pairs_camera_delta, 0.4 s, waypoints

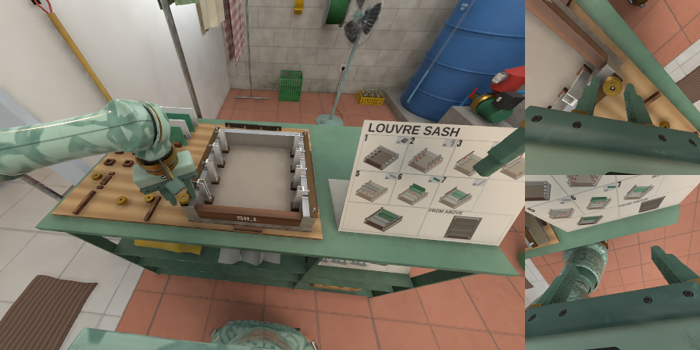R 388 -8 252, 1 65 76, 99 7 -7, 110. L -202 55 444, 0 64 76, -90 33 -28, 37. Base. Head 5 50. Camera 1246, 0 -64 -77

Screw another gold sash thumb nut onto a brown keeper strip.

R: position x=+0 y=-1 z=+0 rotation rx=+0.5 ry=-0.5 rz=-0.1 | L: position x=-20 y=-20 z=-16 rotation rx=+0.0 ry=-10.4 rz=-12.3 | base forward=+0 left=+0 turn_left=+0.0
